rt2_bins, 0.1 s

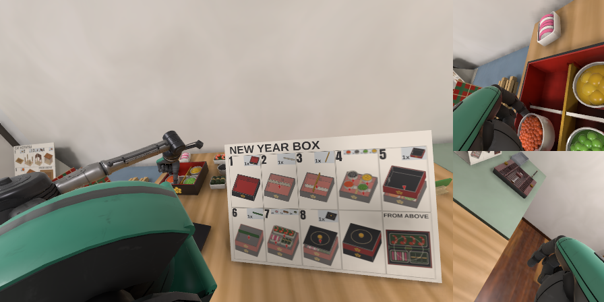R 450 -96 315, -1 -2 -100, 72 -70 1, 41, tips 15 8 124, 15 85 126, 6 44 74, -10 40 66, -21 39 60. L 183 676 57, -27 0 -96, 2 -100 0, 34, tips 15 -14 125, 15 -81 126, 6 -45 63, -10 -43 56, -22 -42 51. Base. Head 56 23. Camera 140 78 439, 42 77 -48, 82 -55 -16

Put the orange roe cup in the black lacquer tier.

0 128 128 128 128 128 128 148 128 128 128 128 128 128 128 128 128 128 128 128 128 128 128 128 128 124 128 128 128 206 128 128 128 128 128 128 128 128 128 128 128 128 128 128 128 128 128 128 128 128
